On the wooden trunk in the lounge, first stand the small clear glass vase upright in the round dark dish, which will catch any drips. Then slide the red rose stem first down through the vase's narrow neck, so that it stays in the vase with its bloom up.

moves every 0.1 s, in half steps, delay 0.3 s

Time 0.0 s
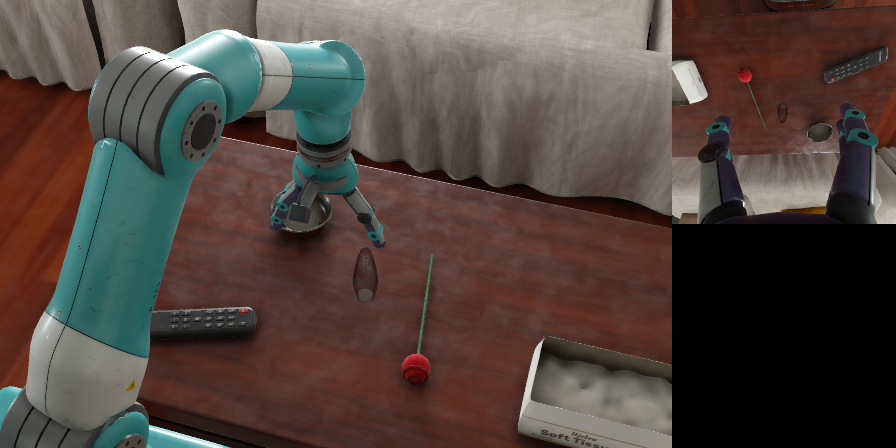C547 R495711445500600500405500531106t500437622i510562623m490562623e464623396

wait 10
R500506500
R500520500e500518500
R500536500e500536500
R500546500e500546500
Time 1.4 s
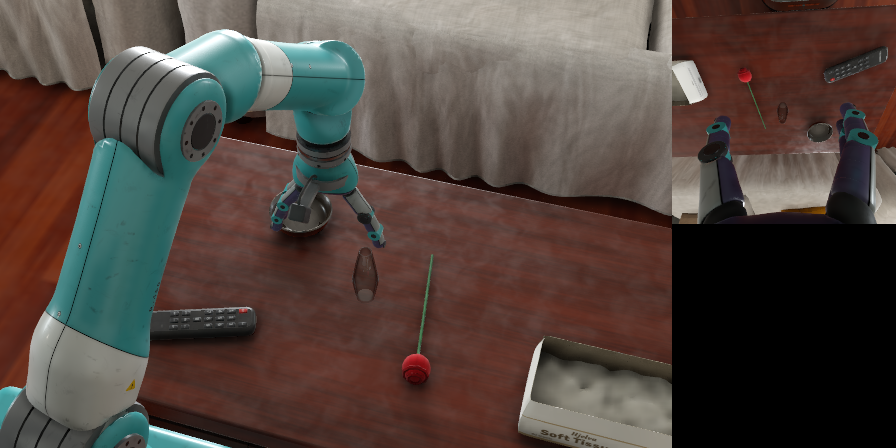C547 R495711445500600500405500531106t500437622i510562623m490562623e464623396

R500544500e500544500
R500538500e500542498
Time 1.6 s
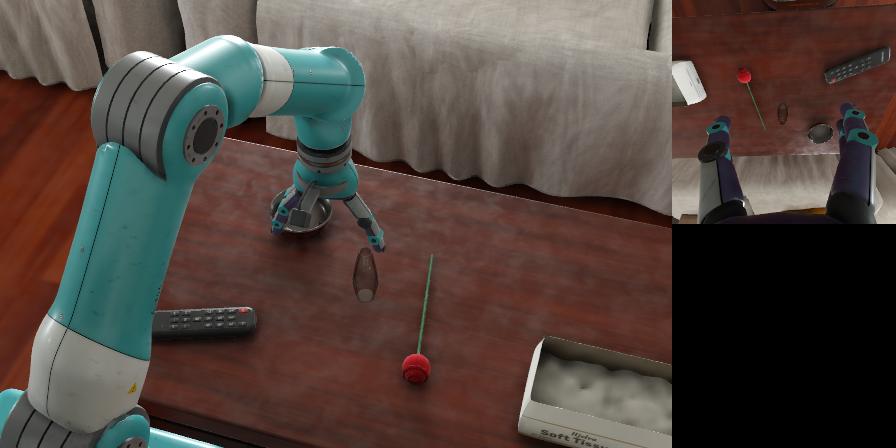C547 R495716445500600500405500531106t500437622i510562623m490562623e465627396

R500524500e498530496
hold
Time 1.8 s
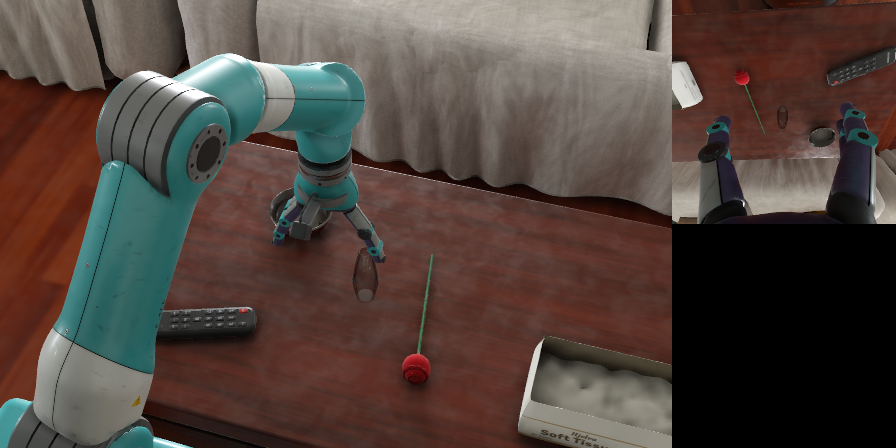C547 R495719445500600500405500531106t500437622i510562623m490562623e465629396

hold
hold
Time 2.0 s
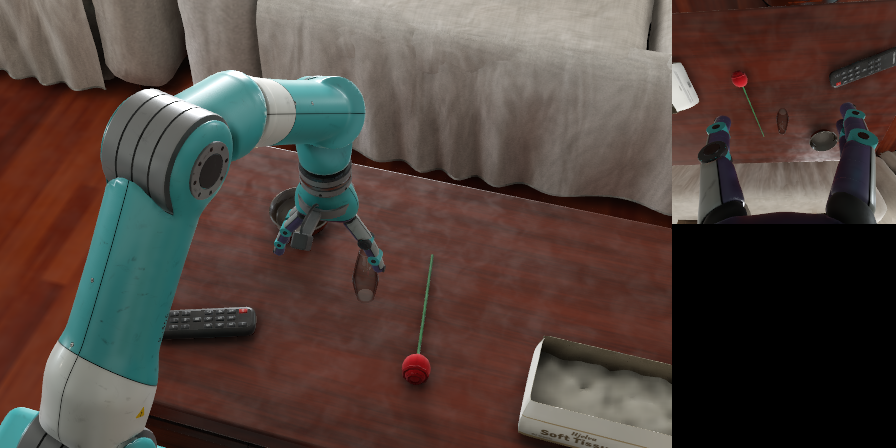C547 R495723445500600500405500531106t500437622i510562623m490562623e464635396

R500502500
hold
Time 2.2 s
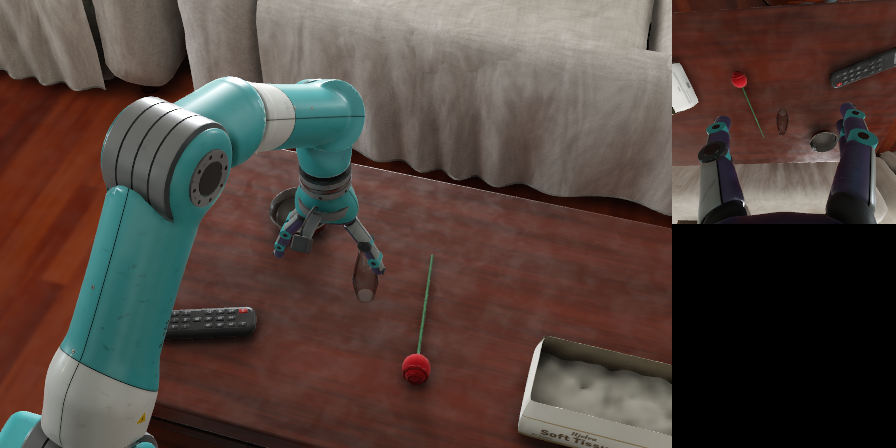C547 R495723445500600500405500531106t500437622i510562623m490562623e464635396

R501502504500502498500t500507500i500493500m500493500
R500502512499508496500t500512500i500488500m500488500
R497506523501518492500
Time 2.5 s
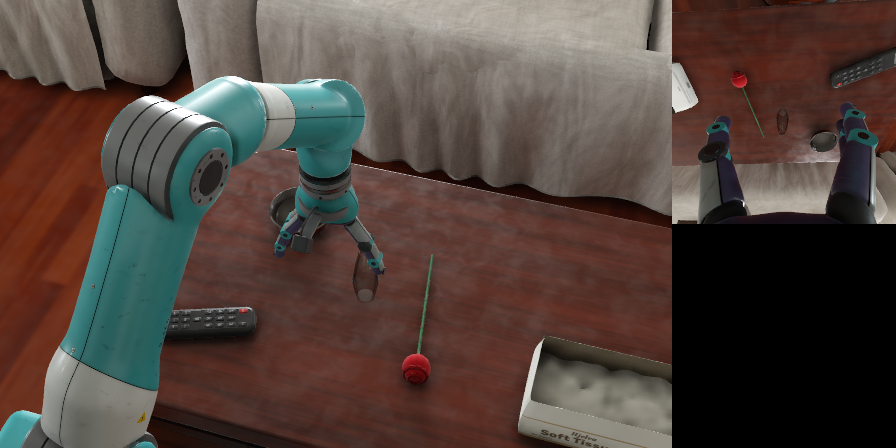C547 R495724445500600500405500531106t500437622i510562623m490562623e464635396

R496512535502532486500t500510499i500490499m500490499
R497514543501540480500t500507499i500490498m500490498
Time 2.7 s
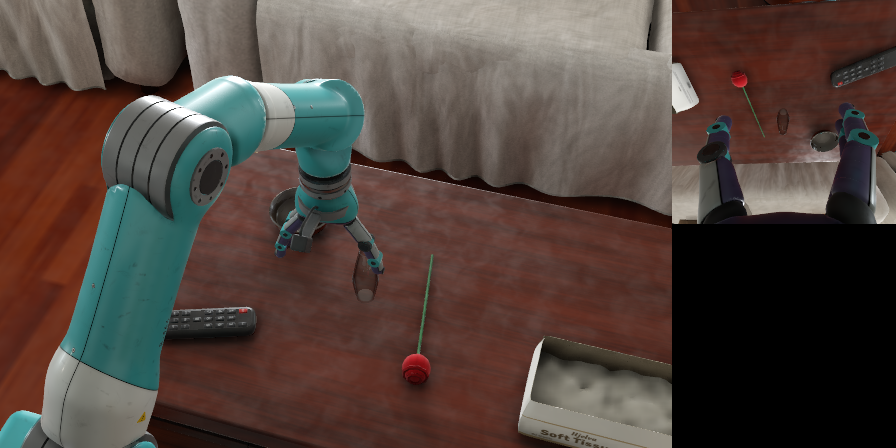C547 R495724445501600500405501532105t500440623i510559624m490559624e464635396

R498518545503544477500t500506500i500489495m500489495
R497520543507546477500t500506500i500490493m500490493
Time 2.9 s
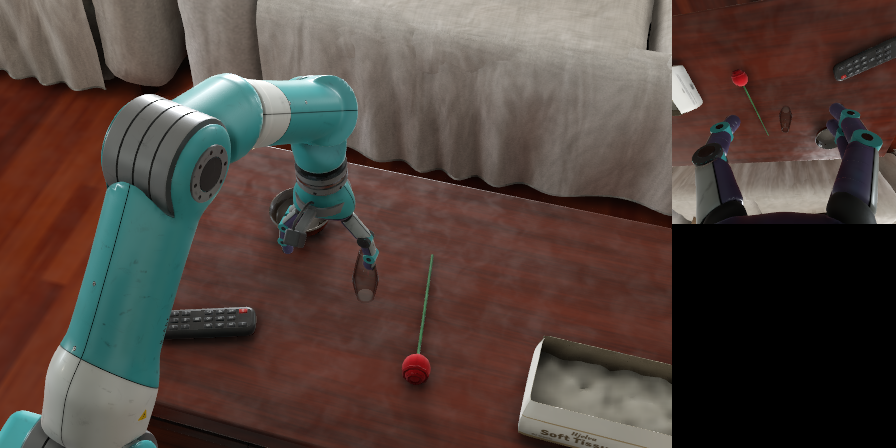C547 R495725448505600500409504540089t500448623i510551624m490551624e464636397

R497522539509546477500t500506497
R497524537511546476500t500507494i500497496m500497496
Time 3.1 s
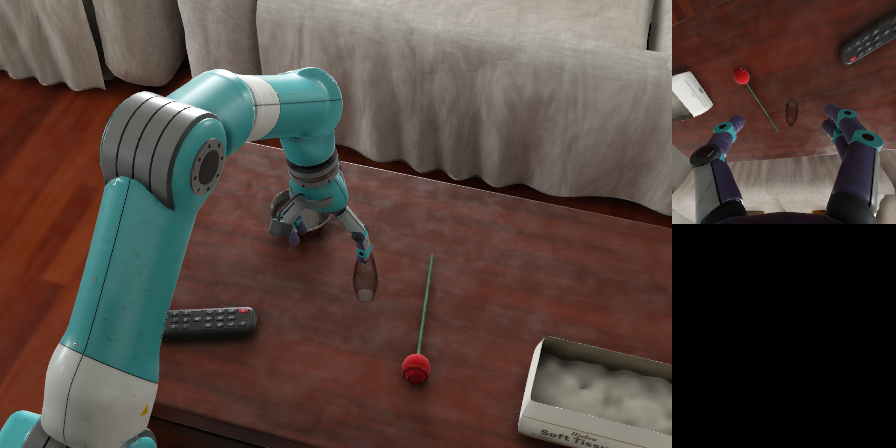C547 R495726453512599499417511554078t500452622i510545623m490545623e463638401

R499526536513546476500t500504497i500498499m500498499
R501528536515546476500t500510502i500492498m500492498
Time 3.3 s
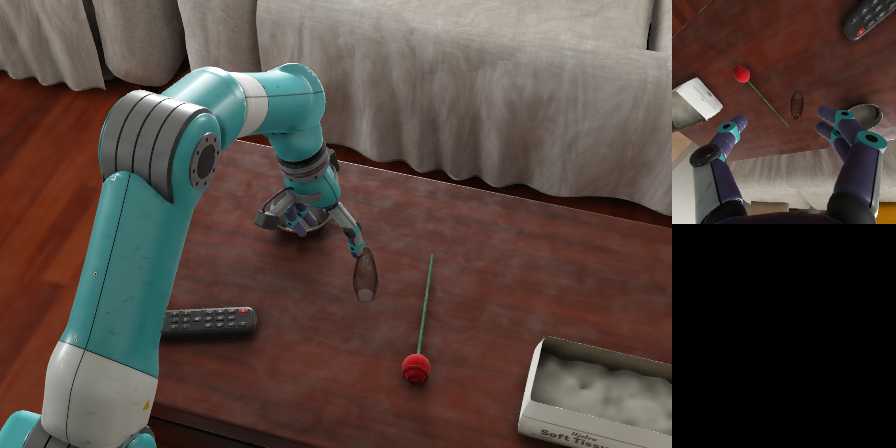C547 R495728457521598499428516568069t500455622i510538618m490538618e461640404

R500530534517544476500t500501499i500500499m500500499
R500532534519544475500t500505499i500497500m500497500
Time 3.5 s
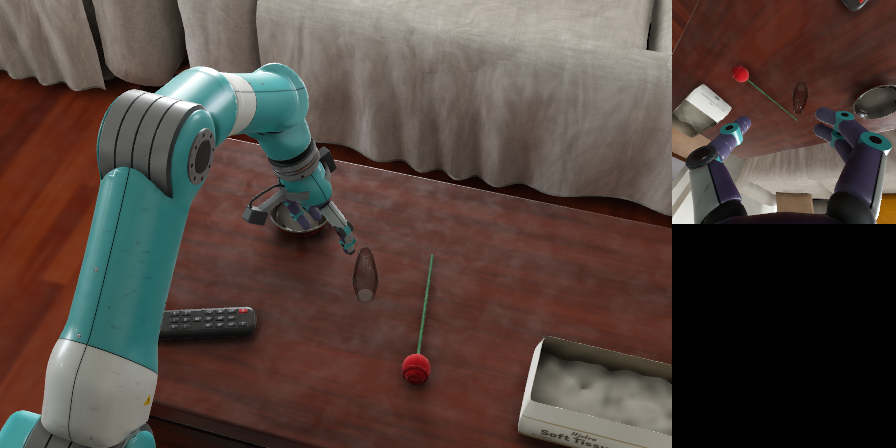C547 R495731461529596498442519580062t500460619i510536616m490536616e460643408

R502536532521544475500t500511496i500494499m500494499
R504542530523544475500t500499496i500503500m500503500
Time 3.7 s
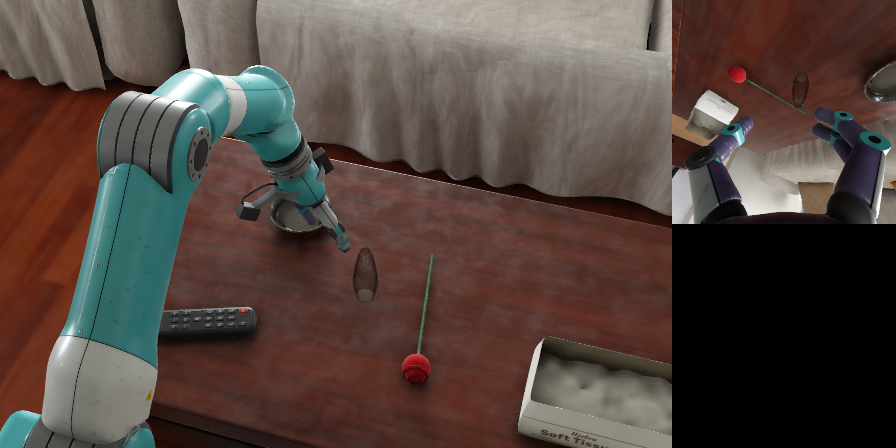C547 R495734465537593498458519589056t500463620i510533616m490533616e458646412

R505548526525542475500i500504500m500504500
R506548519522534479500
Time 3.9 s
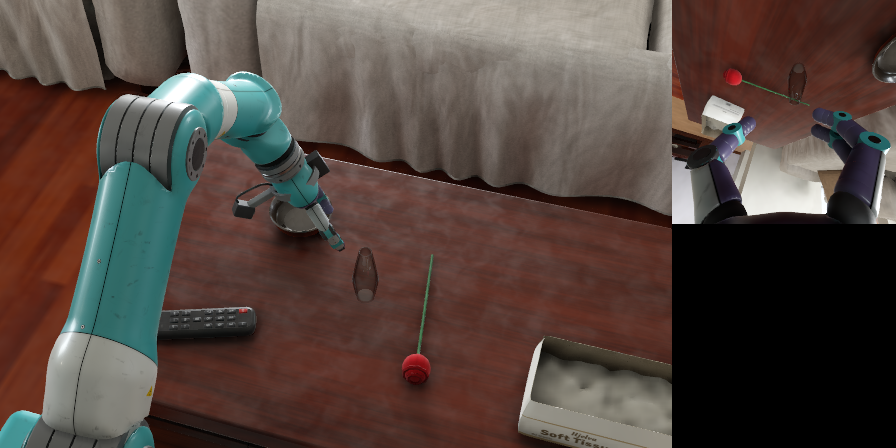C547 R496739469547588497479514597052t500466618i510532615m490532615e456652418

R507540511515520488500
R507528505507508495500
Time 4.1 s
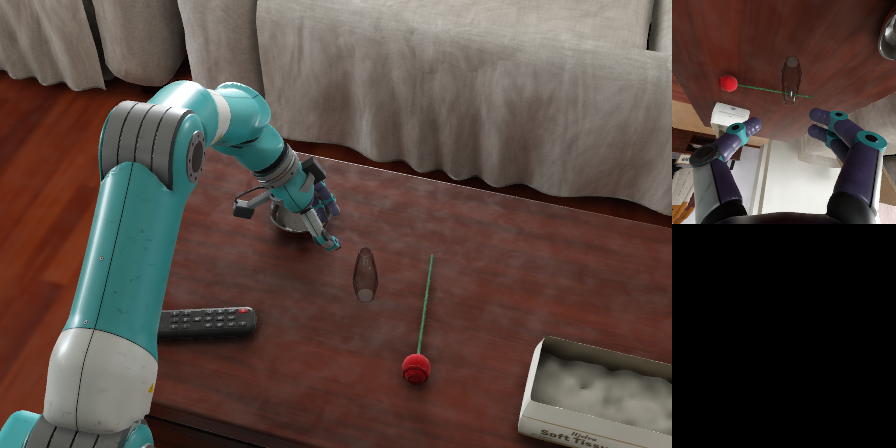C547 R496744472554584496496507600052t500467616i510533615m490533615e454658422

hold
hold
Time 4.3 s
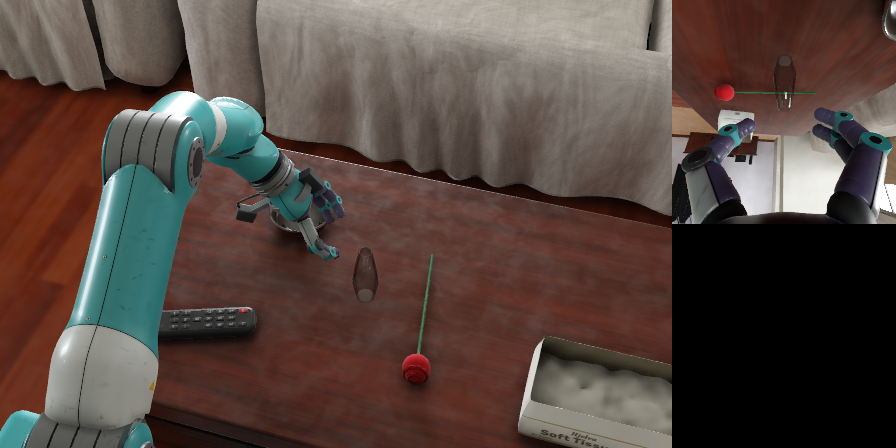C547 R497748474558581496505501600058t500464615i510536615m490536615e454662424

hold
hold
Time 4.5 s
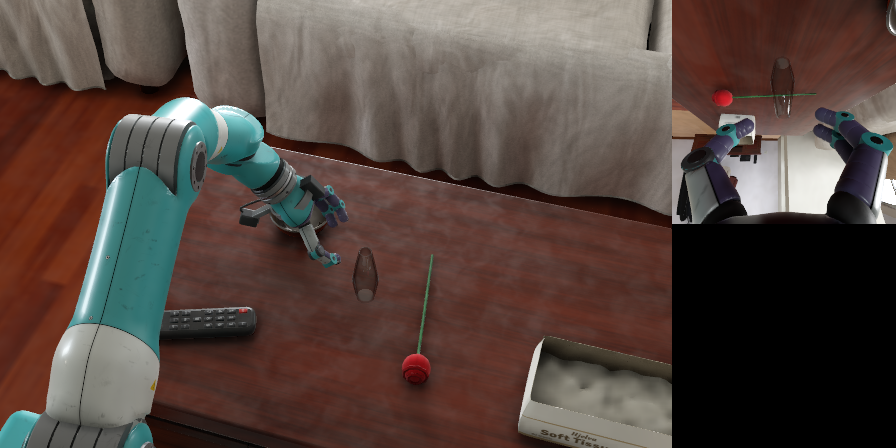C547 R498750474558581496506500600058t500463615i510536615m490536615e454663425

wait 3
R504512499
R508524499
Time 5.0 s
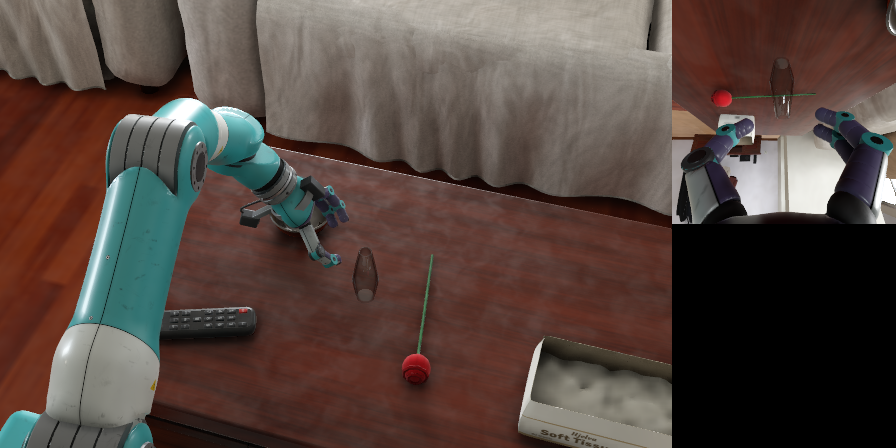C547 R498750474558581497505500600059t500463615i510536615m490536615e454663425

R518544498
R526558497t500502498i500496496m500496496
R534566496t500504497i500499500m500499500
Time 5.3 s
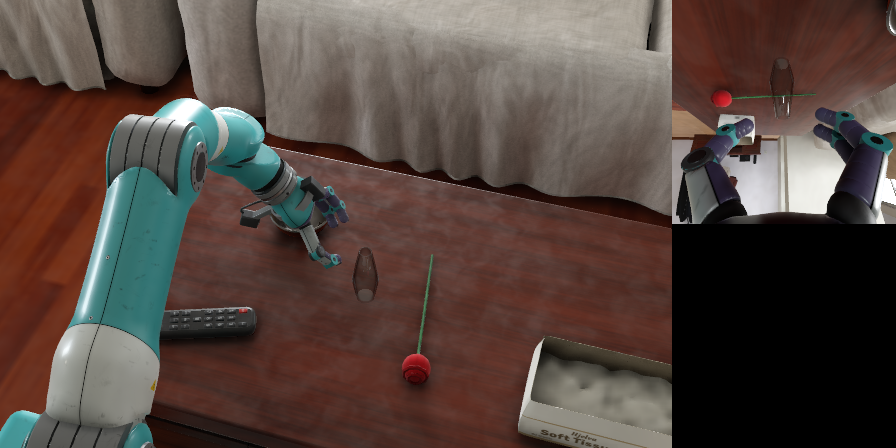C547 R498751474558581497505500600059t500463615i510536615m490536615e454664425

R536560497t500505498i500497500m500497500
R532548498t500502497i500500499m500500499
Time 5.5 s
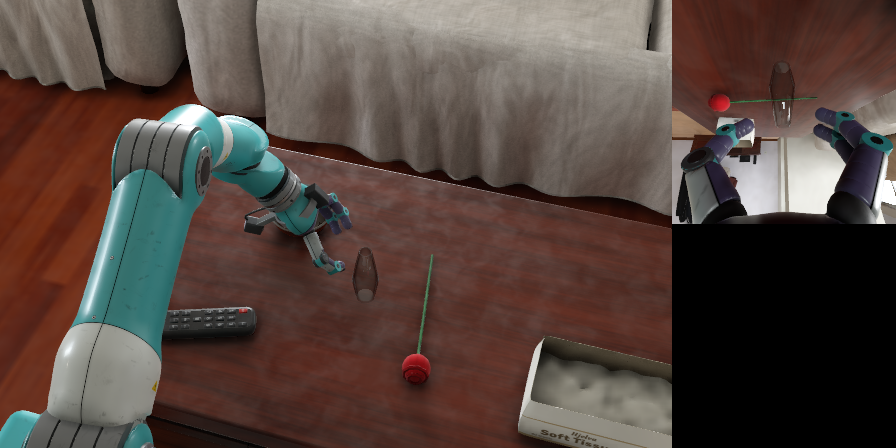C547 R500757473558581497505500600059t500463615i510536615m490536615e457669427

R524534499t500501501i500497499m500497499
R516520500t500498500i500499496m500499496
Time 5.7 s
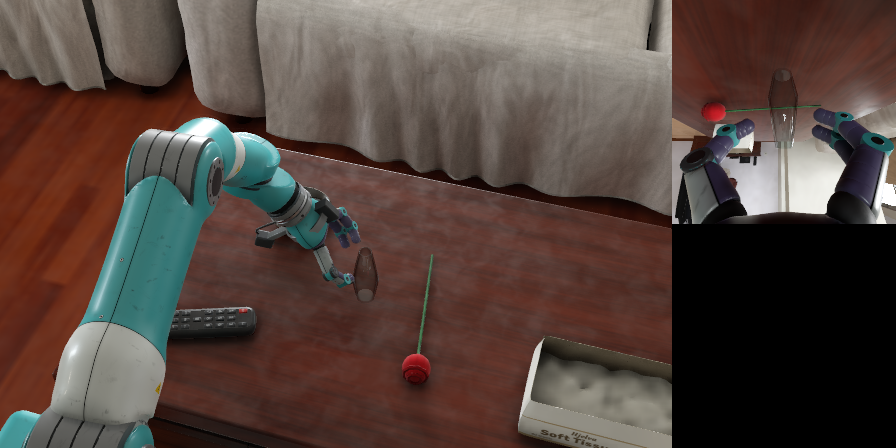C547 R503762473558581496506500600055t500465613i510533613m490533613e458672427

R508512499t500502497i500497496m500497496
R502506500t500503496i500497496m500497496
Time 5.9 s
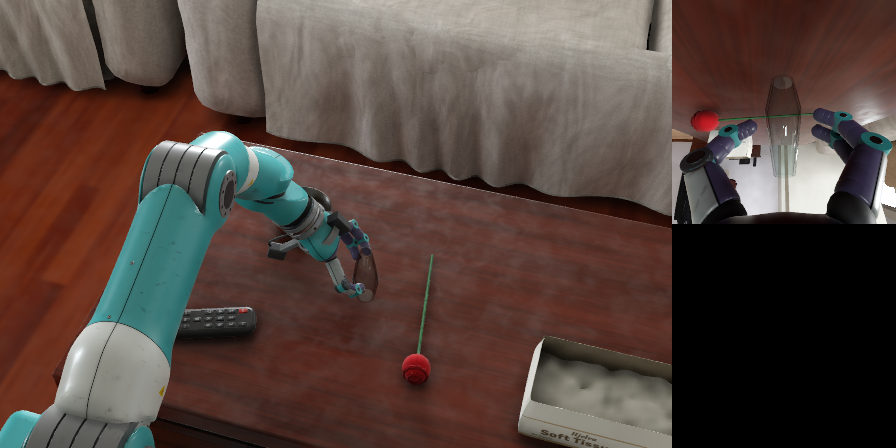C547 R507768473558581496506500600051t500467611i510533614m490533614e461678428

Ri500496498m500496498
Rt500502498i500496499m500496499
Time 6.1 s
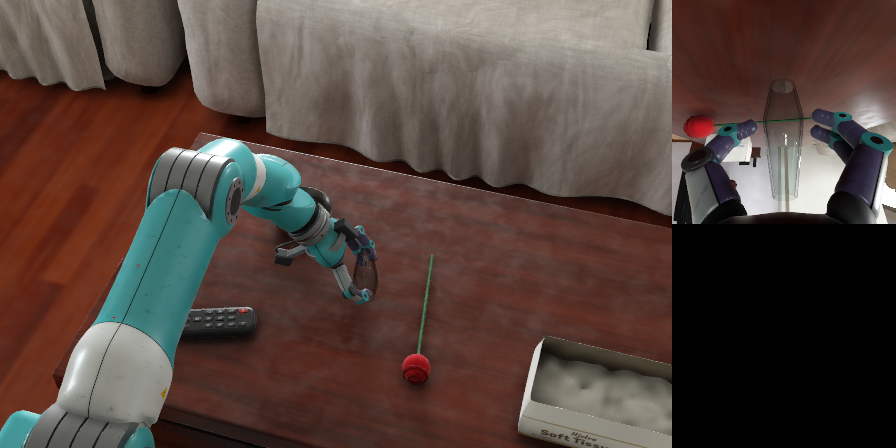C547 R508770473558581496506500600051t500467612i510532613m490532613e462679428

Rt500502500i500495500m500495500
Rt500505500i500495500m500495500
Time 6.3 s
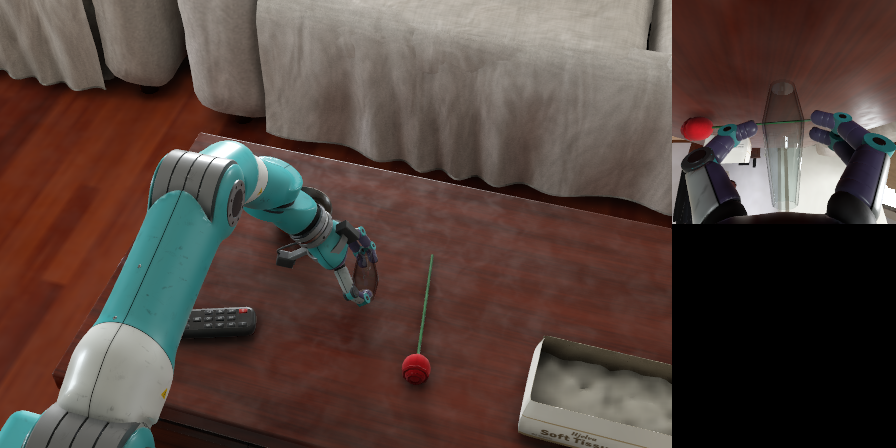C547 R509771473558581497505500600048t500468610i510530610m490530610e462680428

Rt500507500i500495500m500495500
Rt500505500i500495500m500495500
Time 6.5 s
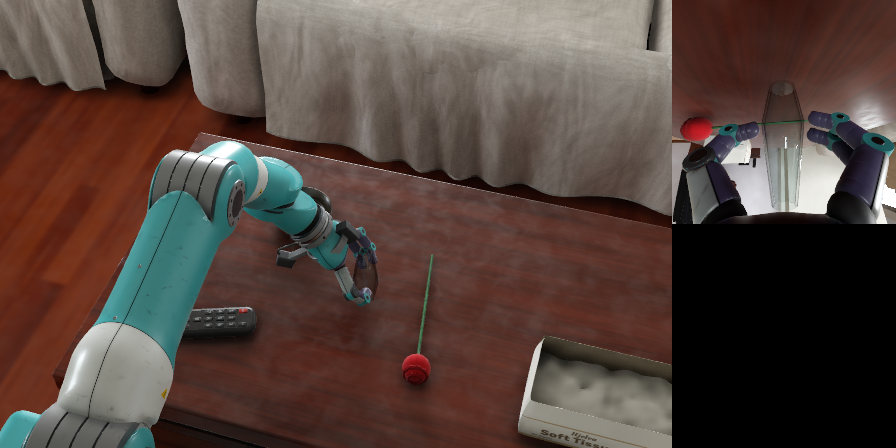C547 R509771473558581497505500600043t500470608i510527609m490527609e462680428

Rt500501500i500495500m500495500
Rt500497500i500500499m500495500
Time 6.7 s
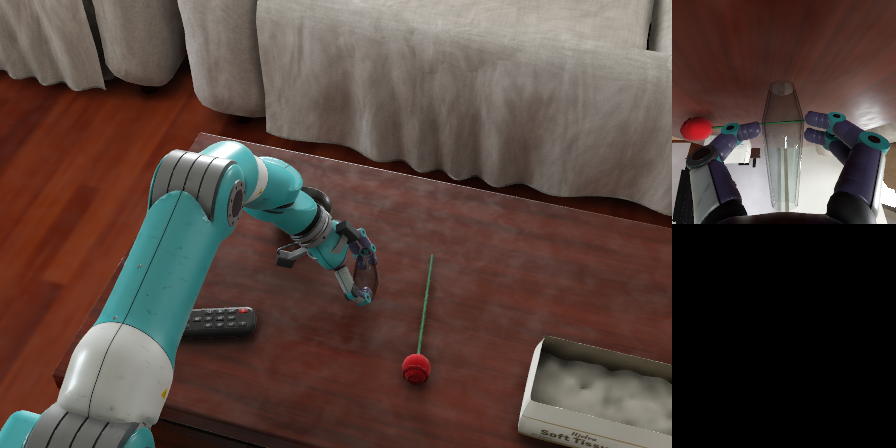C547 R509771473558581497505500600037t500473608i510524609m490524609e462680428

Rm500495500
R502498500t500502499i500498499m500499499
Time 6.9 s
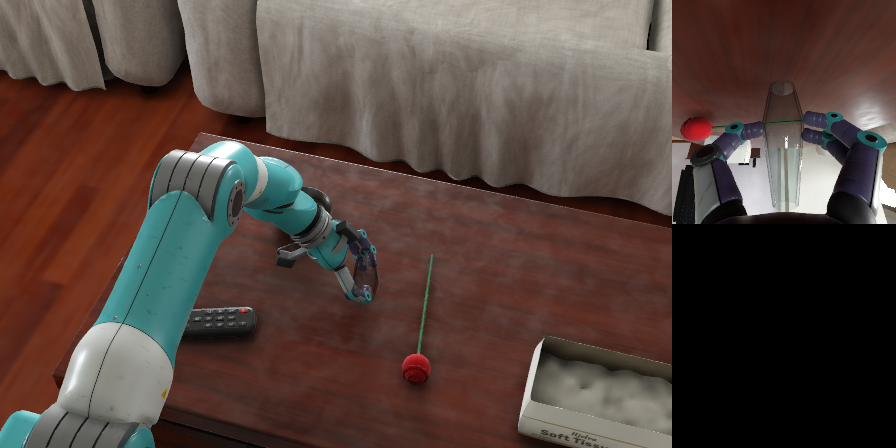C547 R509770473558581497505500600034t500475608i510523610m490522609e462680428

R502494500t500506498i500495499m500499499
R500486500i500496499
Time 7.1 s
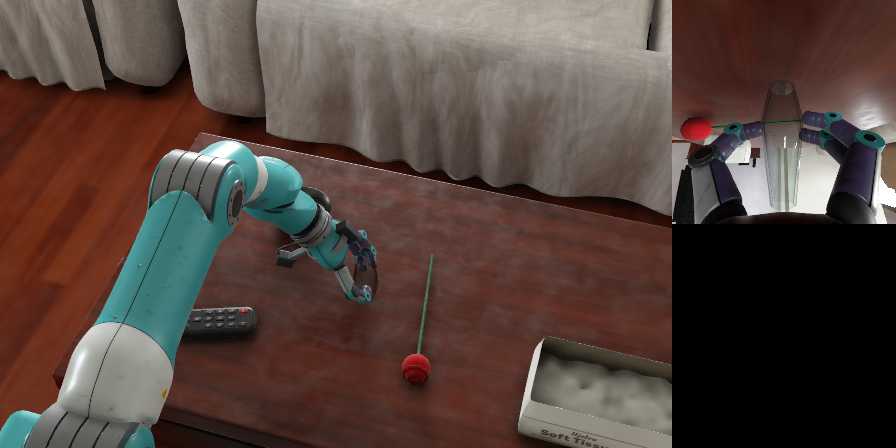C547 R509770473558581497505500600035t500473609i510523609m490520609e462680428

R498464502500496498500t500504499
R493440509500488498500i500496499
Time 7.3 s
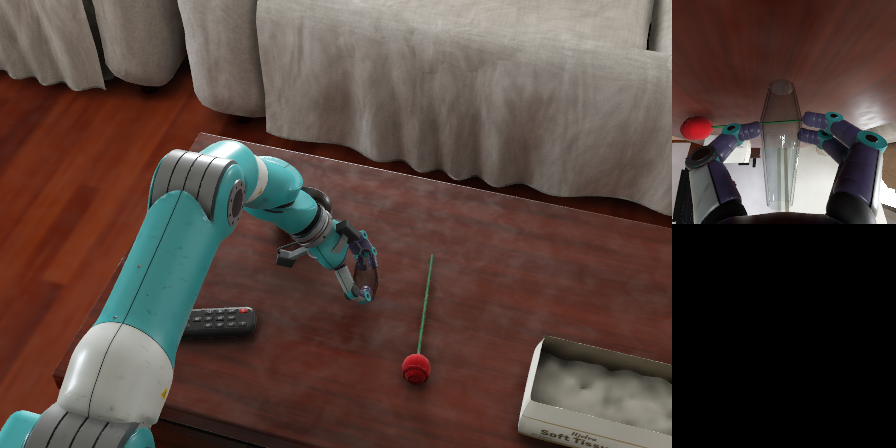C547 R509770473558581497505500600034t500473608i510523609m490519609e462680428

R478428531500468500500t500504499m500498499
R463432555500450500500t500505498i500495498m500497499
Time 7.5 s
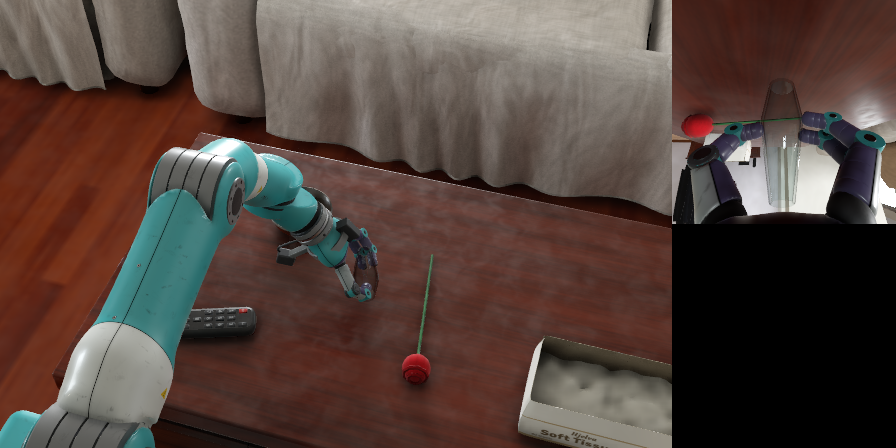C547 R509768473559581497505500600032t500474608i510522609m490520609e462679428

R451450573500446500500t500506498i500494498
R444472586500448500500t500506498m500496499
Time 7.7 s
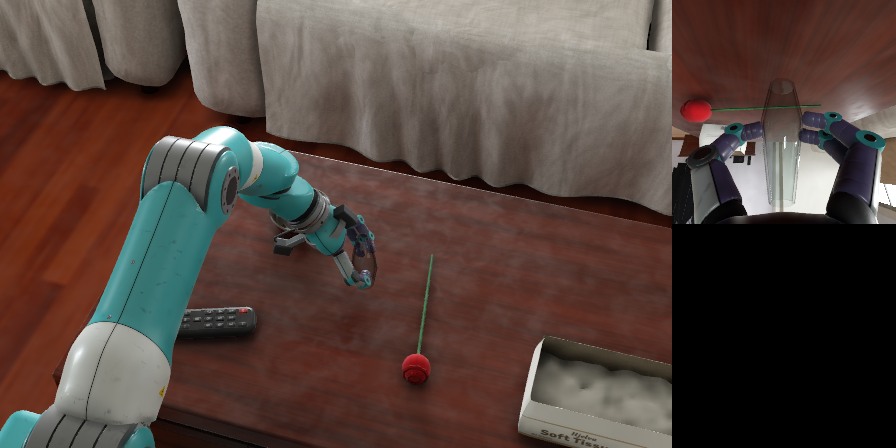C547 R508761474559581501498500600032t500474608i510522609m490520609e461674427

R443490592500452500500
R441502592500456502500t500508497i500492497m500495498
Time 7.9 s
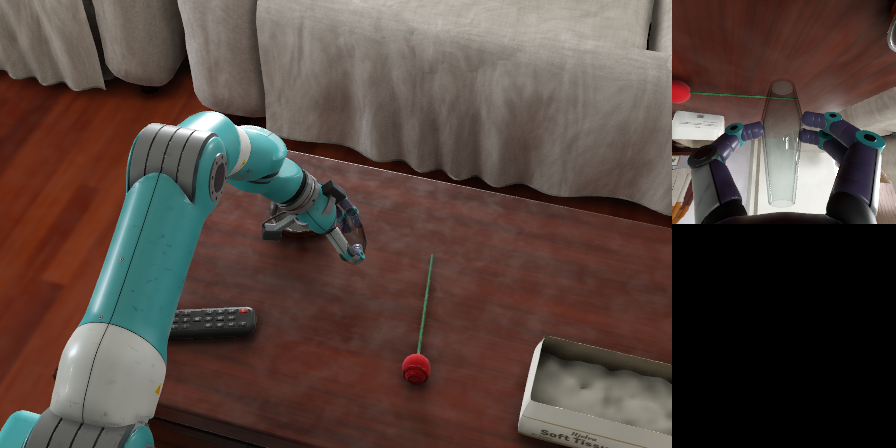C547 R503754482558581513478500598032t500475608i510522609m490519609e459667425

R445516588502460502500
R452526579502464500500
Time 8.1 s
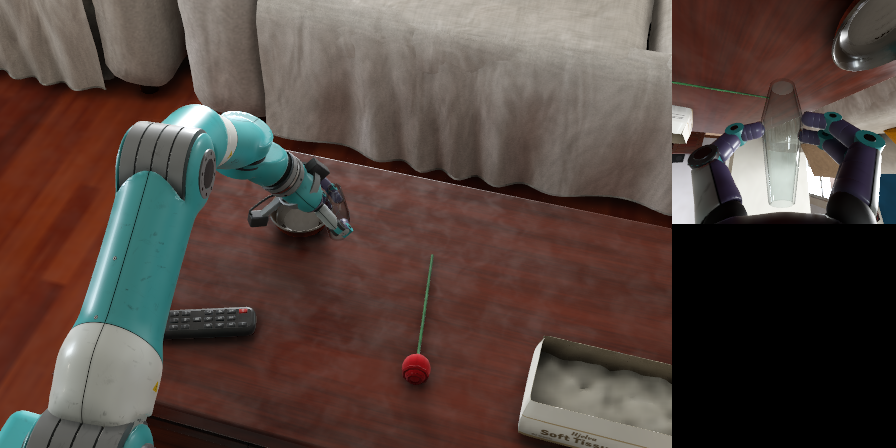C547 R496752494554581525457501590032t500475608i510522609m490519609e455669427

R465532555502474500500
R481530529502484500500
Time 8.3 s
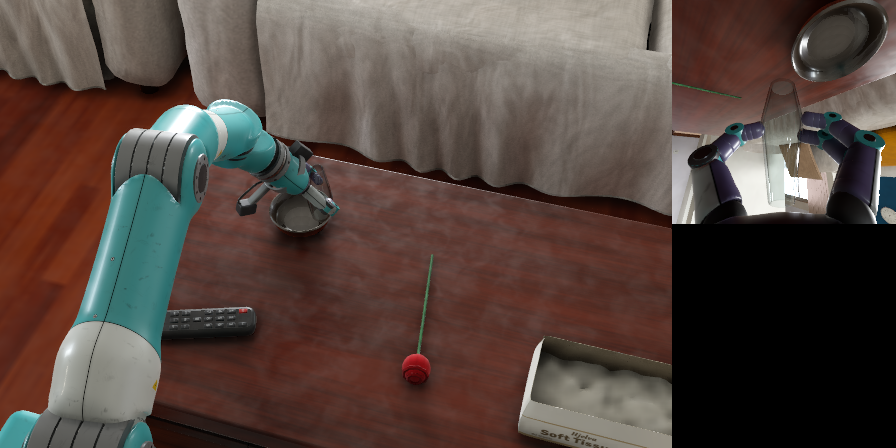C547 R491753501550581531447500585031t500475608i510522609m490519609e453671428

R493518511
hold
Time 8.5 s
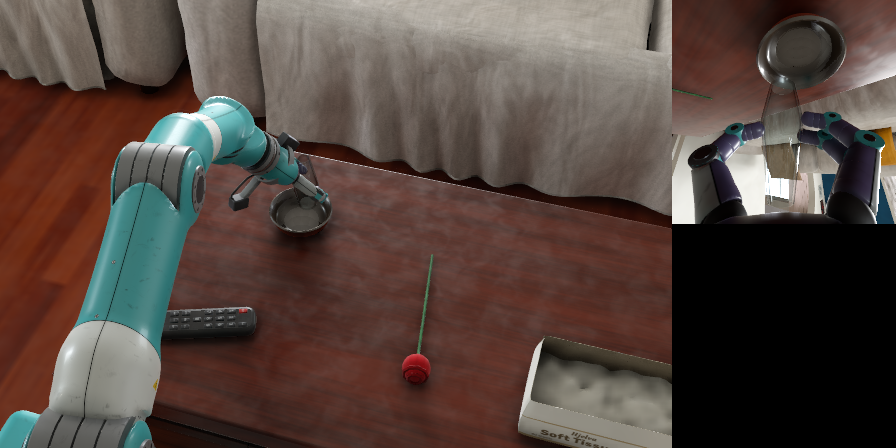C547 R486756509546581537437501578031t500475608i510522609m490519609e452677430

hold
hold
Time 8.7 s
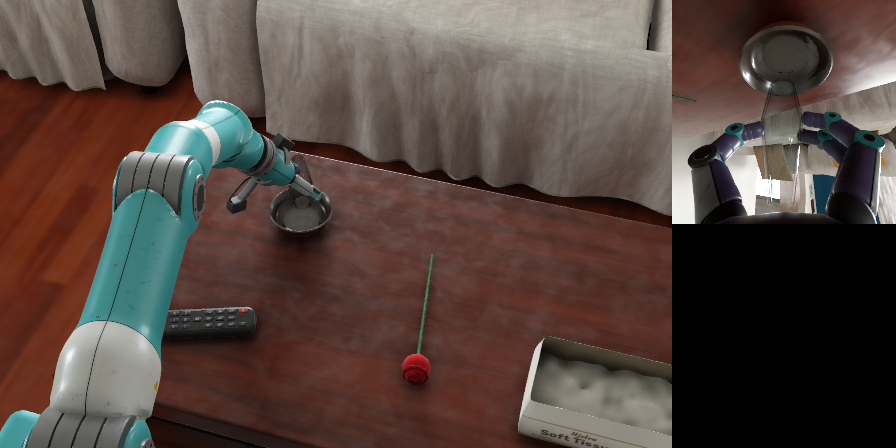C547 R484759511545580539434500575031t500475608i510522609m490519609e451682431

hold
hold
R500500500
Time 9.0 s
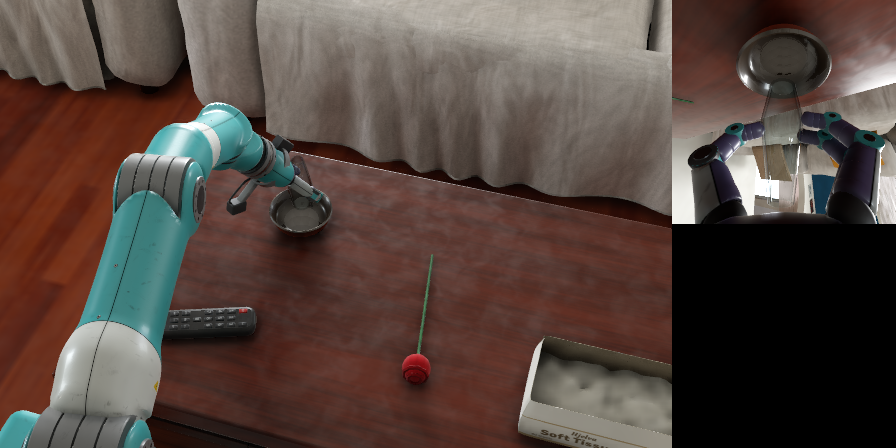C547 R484759511544580540434500575031t500475608i510522609m490519609e451683431

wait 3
R500506500
R500516502498500502500
R500526502
R500532500
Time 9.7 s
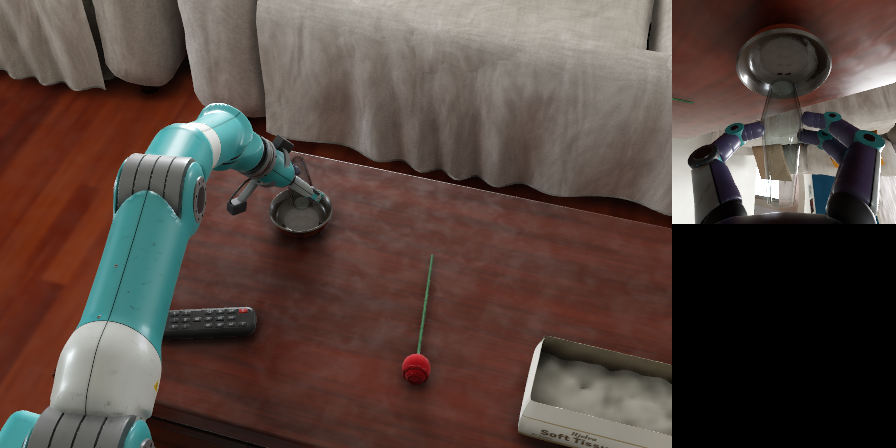C547 R484759511544580540434500575031t500475608i510522609m490519609e451683431

R500530500500498500500
R498526500
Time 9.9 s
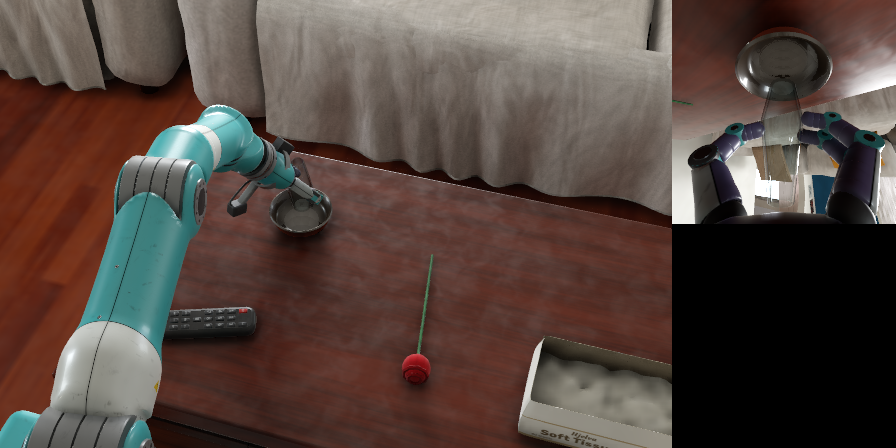C547 R484761512544581539434500575031t500475608i510522609m490519609e451684432

R500518498
R500510500
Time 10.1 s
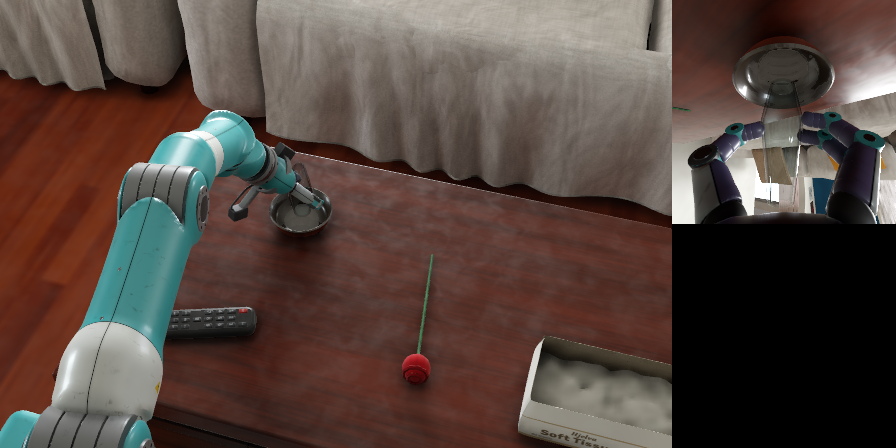C547 R484765512544581539434500575031t500475608i510522609m490519609e451689432

R500504500
hold
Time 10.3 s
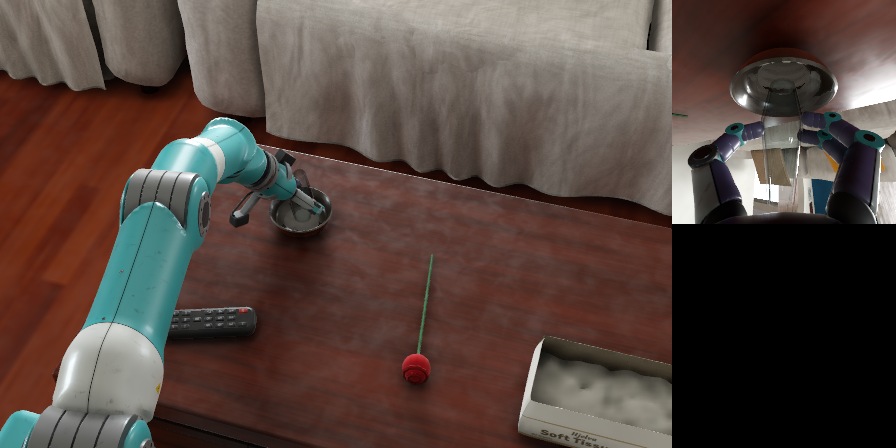C547 R484768512543581539433500574031t500475608i510522609m490519609e451690432

hold
Rt500504499i500495499m500498500
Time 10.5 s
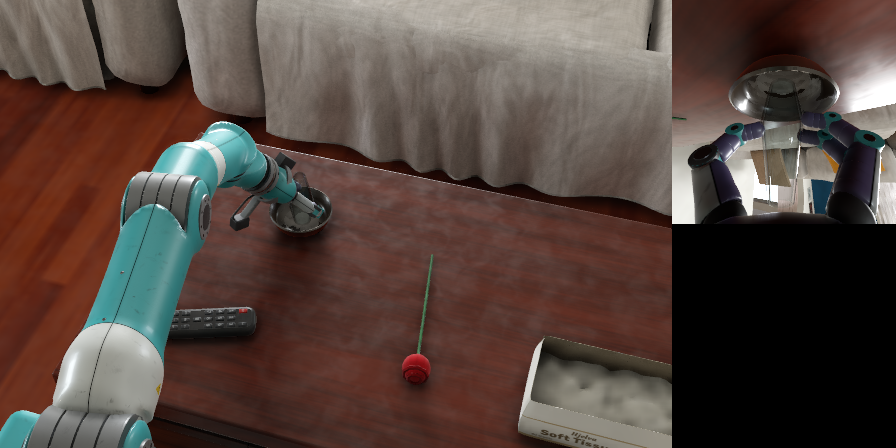C547 R484768512543581539433500574031t500475608i510522609m490519609e452691432

Rt500500501i500499500m500499500
Rt500498500i500501500m500502500
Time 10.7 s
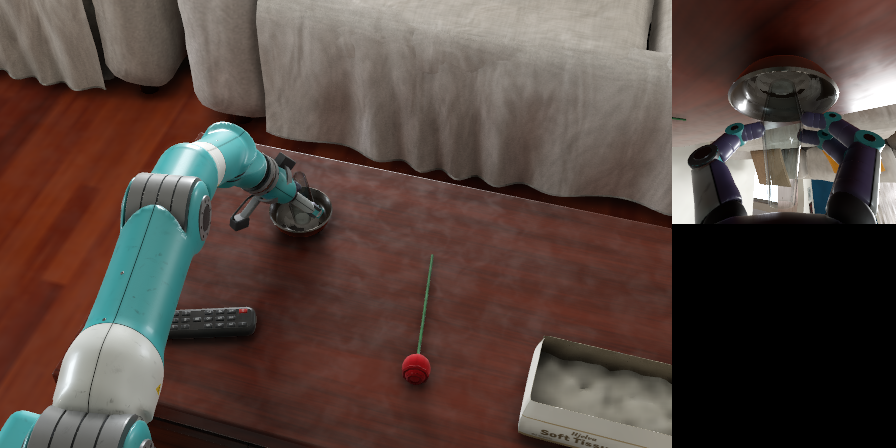C547 R484768512543581539433500574031t500475608i510522609m490519609e451691432

Rt500497500i500503500m500503500
Rt500496500i500504500m500504500
R500502500t500493500i500508500m500511500
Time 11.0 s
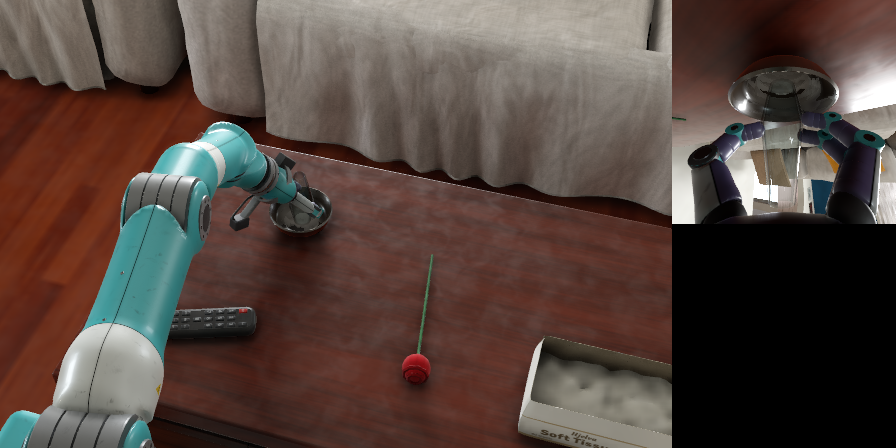C547 R484768512543581539433500574032t500474609i510522609m490519609e451691432

Rt500493502i500509502m500514502
Rt500496502i500507502m500510502
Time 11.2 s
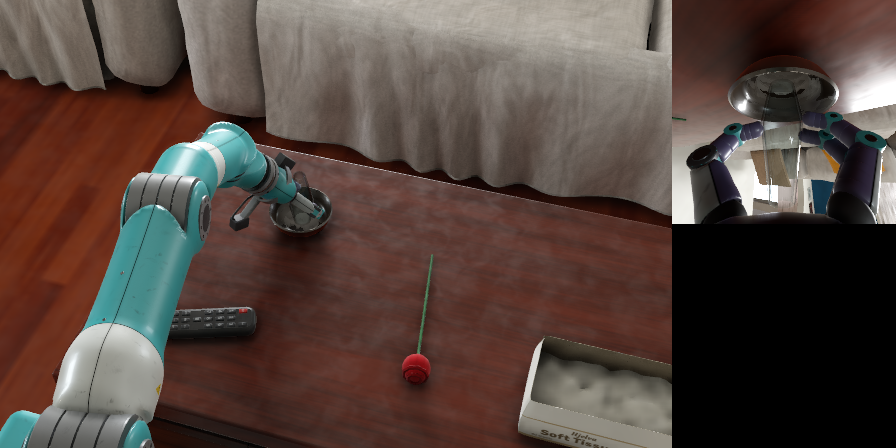C547 R484769512543581539433500574035t500473608i510524609m490520609e451691432

Rm500505502
Ri500501501
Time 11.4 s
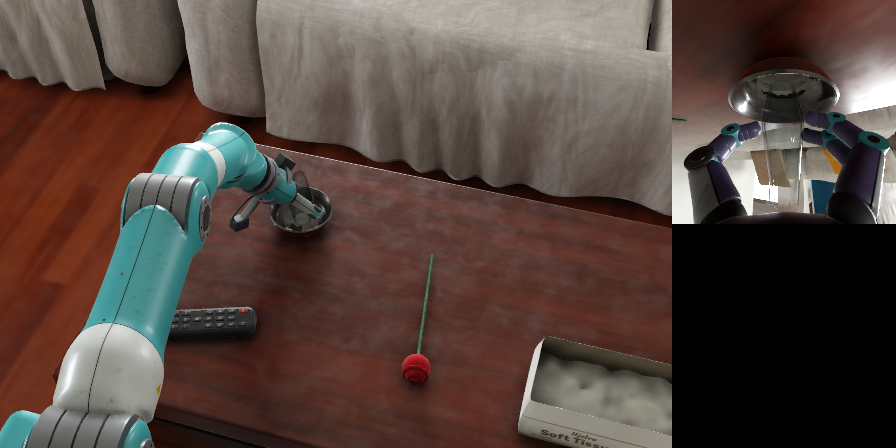C547 R484769512543581539433500574040t500470609i510526609m490524609e451691432

hold
hold
